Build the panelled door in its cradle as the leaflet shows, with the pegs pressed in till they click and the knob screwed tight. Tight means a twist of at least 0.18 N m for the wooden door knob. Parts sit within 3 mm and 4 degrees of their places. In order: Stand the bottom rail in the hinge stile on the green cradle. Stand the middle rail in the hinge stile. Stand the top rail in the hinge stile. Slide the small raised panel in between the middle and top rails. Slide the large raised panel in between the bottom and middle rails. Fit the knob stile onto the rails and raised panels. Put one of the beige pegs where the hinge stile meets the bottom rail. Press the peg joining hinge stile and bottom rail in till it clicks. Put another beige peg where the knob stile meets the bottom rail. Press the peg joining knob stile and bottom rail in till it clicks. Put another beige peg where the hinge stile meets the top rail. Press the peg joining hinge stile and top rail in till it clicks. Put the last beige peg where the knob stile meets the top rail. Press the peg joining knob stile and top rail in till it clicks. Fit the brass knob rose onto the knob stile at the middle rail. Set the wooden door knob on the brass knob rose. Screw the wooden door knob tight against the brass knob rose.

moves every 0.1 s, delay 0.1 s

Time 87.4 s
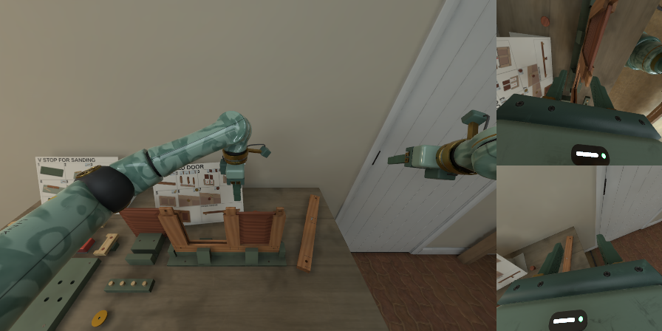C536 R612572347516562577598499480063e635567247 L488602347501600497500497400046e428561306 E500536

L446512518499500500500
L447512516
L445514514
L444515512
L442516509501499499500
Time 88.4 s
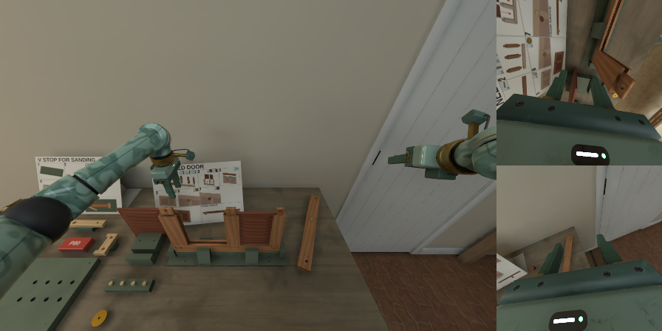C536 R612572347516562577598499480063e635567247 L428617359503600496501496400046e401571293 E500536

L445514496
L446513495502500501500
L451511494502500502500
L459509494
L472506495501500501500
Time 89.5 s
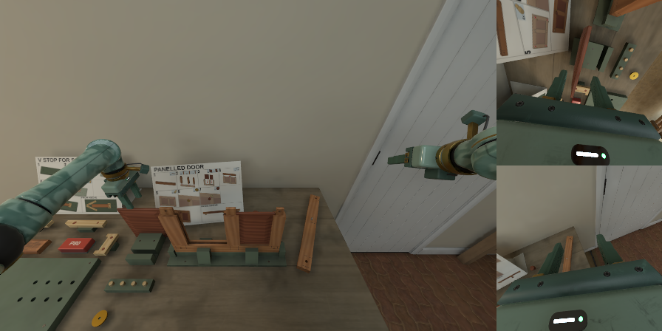C536 R612572347517562577598499479063e635567247 L394625356500600500501500400046e390573283 E500536

hold
hold
L501500500
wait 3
L500506500
L499514500
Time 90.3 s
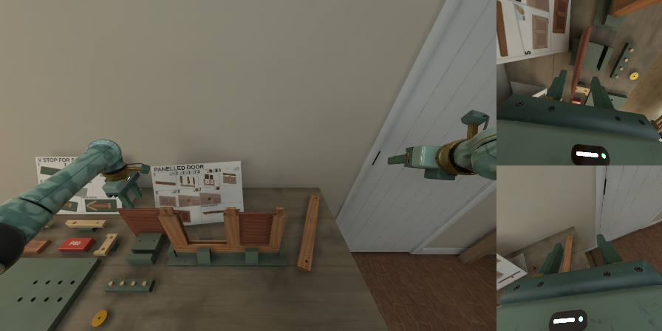C536 R612572347517562577598499479063e635567247 L394626356500600500501500400046e390573283 E500536

L498524500500501501500
L498530500
L499531500
L499527500
L499519500
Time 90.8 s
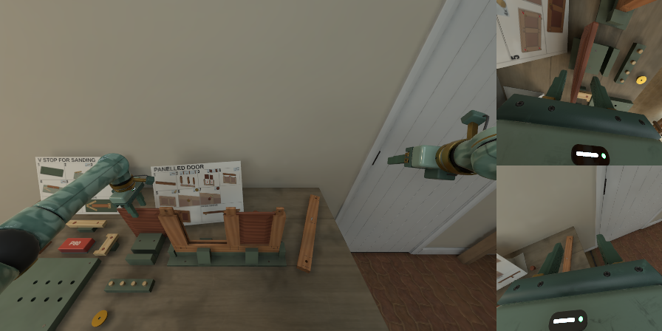C536 R612572347517562577598499479063e635567247 L394641356500600500500500400046e394579284 E500536

L499511500
L500505499
L501502499500500500461
L500501500
L500501500
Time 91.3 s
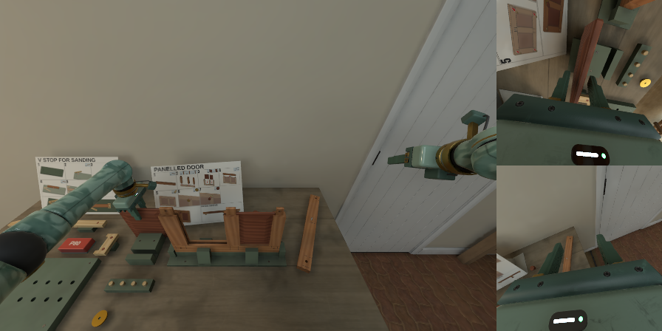C536 R612572347517562577598499479063e635567247 L394644356500600500500500400019e395580284 E500536

hold
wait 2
L500497500
L500492500
L500483500
L501474500
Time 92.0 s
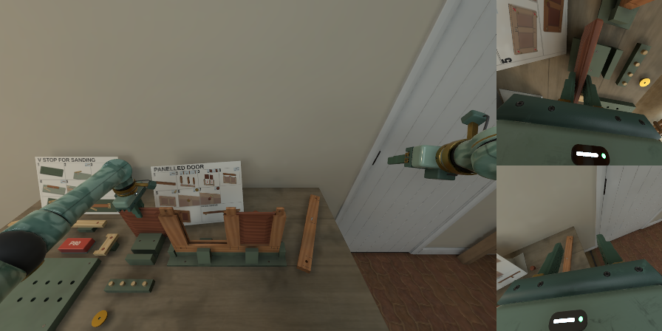C536 R612572347517562577598499479063e636567247 L394643356500600499500499400016e395580284 E500536

L501469500
L503465501501500499500
L509464504
L516462507502500498500
L527459510503500497500
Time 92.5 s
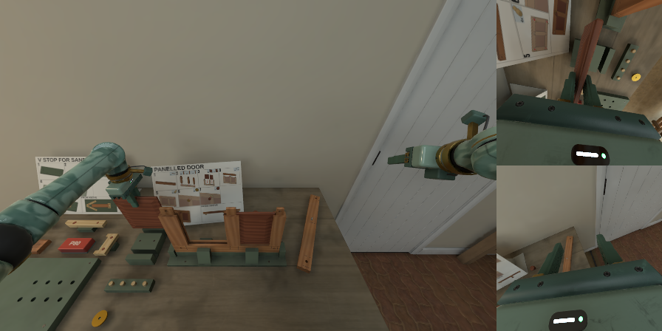C536 R612572347517562577598499479063e636567247 L397625357501600500500500400016e392573285 E500536

L535455511504500496500
L540453511504501496500
L541452509504501496500
L540455506503501496500
L540455503502501496500
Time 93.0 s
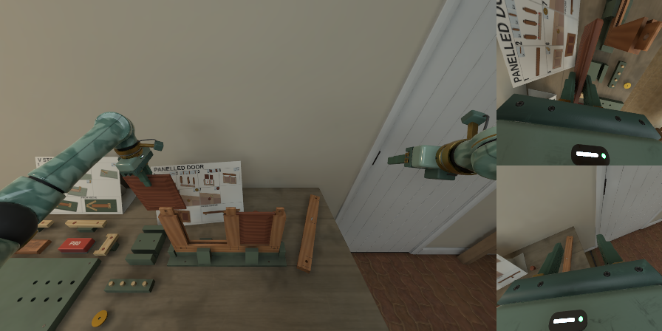C536 R612572347517562577598499479063e635567247 L414604362507600506499506400016e394567289 E500536

L540456499502501497500
L540457496502501497500
L542458491
L542460488500501499500
L539464484
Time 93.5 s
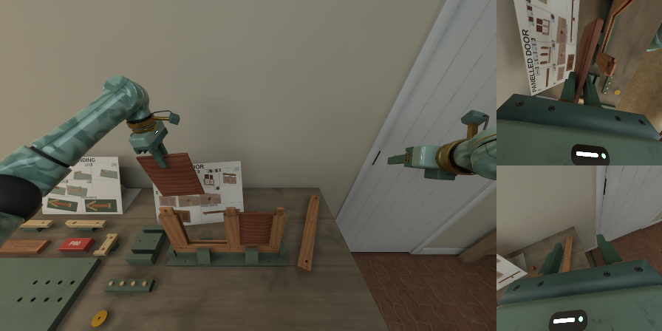C536 R612572347517562577598499479063e635567247 L435583360511599508498508400016e399556295 E500536

L537468481499501500500
L535472474498500502500
L535475468497499503500
L533481463497499505500
L527488463497498506500
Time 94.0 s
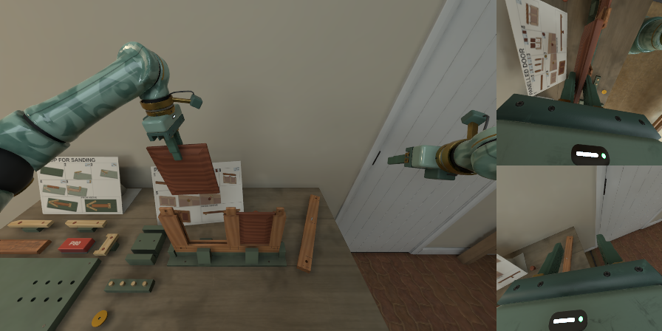C536 R612572347517562577598499479063e635567247 L454569348507600504498504400016e403542298 E500536

L519493471497498505500
L510496481498499503500
L504498490499499501500
hold
hold
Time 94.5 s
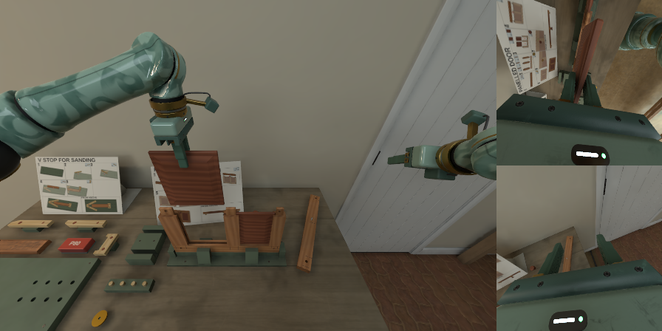C536 R612572347517562577598499479063e635567247 L461567337500600500500500400016e404534297 E500536

hold
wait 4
L501500500
L501501500500501501500
L501502500
L502503500499500500500
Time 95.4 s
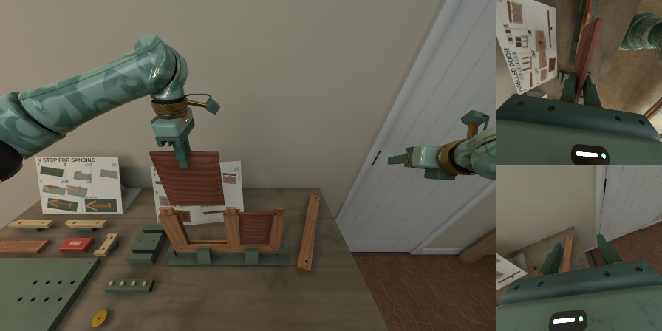C536 R612572347517562577598499479063e635567247 L461568337499600500500500400016e404534298 E500536

L502504499499500500500
L501503499
L500503499
L500503499
L499504500
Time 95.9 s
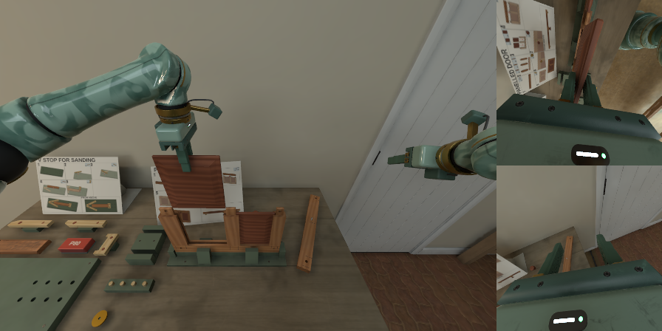C536 R612572347517562577598499479063e635567247 L462571337499600499500499400016e405536298 E500536

L499504500
L500504499e499509501
L500503499e500508501
L500504499e501505501
L500503499e498503499
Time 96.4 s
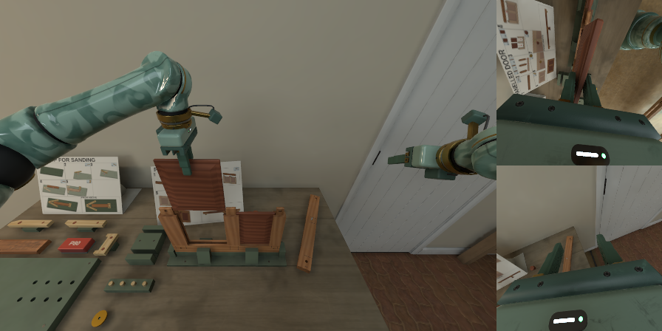C536 R612572347517562577598499479063e635567247 L462574337499600499499499400016e405540299 E500536

L500504499e498503499
L500504499
L500504499
L500503499
L500503499
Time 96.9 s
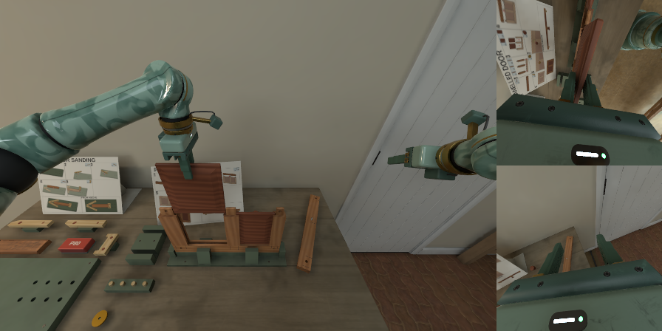C536 R612572347517562577598499479063e635567247 L462577337499600499500499400016e404541299 E500536

L500503499
L500504499
L500504500
L500503500
L500503499
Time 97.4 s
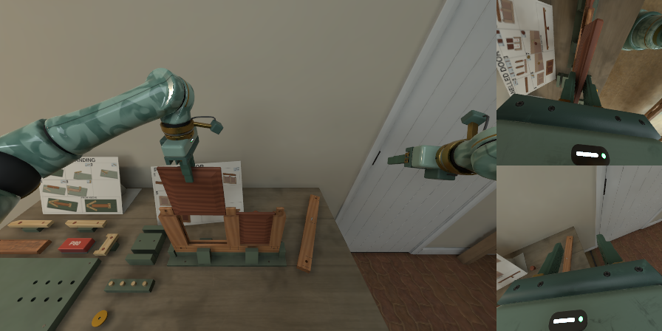C536 R612572347517562577598499479063e635567247 L462580337499600499500499400016e404544299 E500536

L500502499
L500501499
hold
hold
hold
L500503499
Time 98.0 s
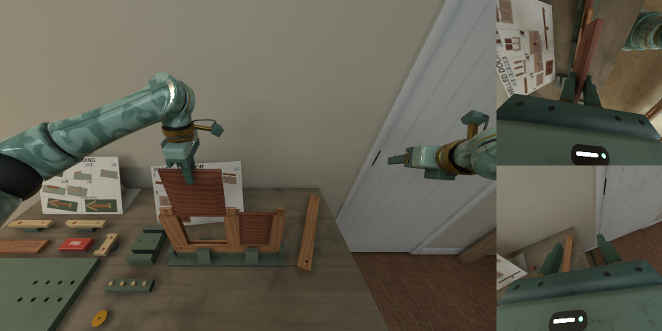C536 R612572347517562577598499479063e635567247 L462581337499600499499499400016e404545299 E500536

L500510499
L500519499
L500527500
L499532500
L499535499
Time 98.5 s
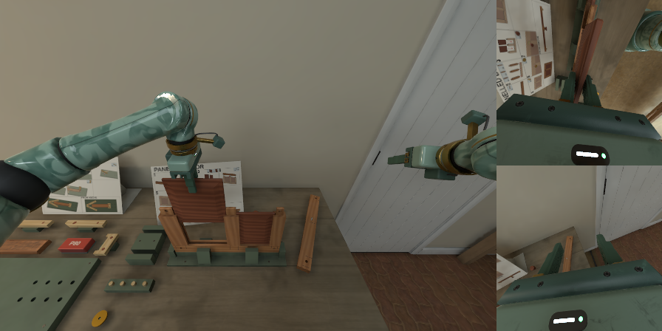C536 R612572347517562577598499479063e635567247 L462591337499600500499500400016e403551298 E500536

L500534499e501529496
L500533499
L500533499
L500533499
L500531499
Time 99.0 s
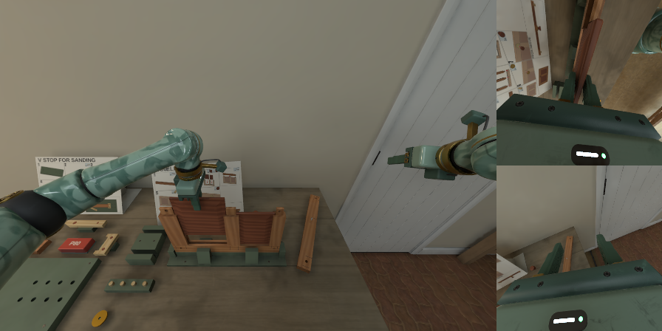C536 R612572347517562577598499479063e635567247 L462613337499600499499499400016e404568295 E500536

L500527499
L500521499
L500515499
L500511499
L500508500
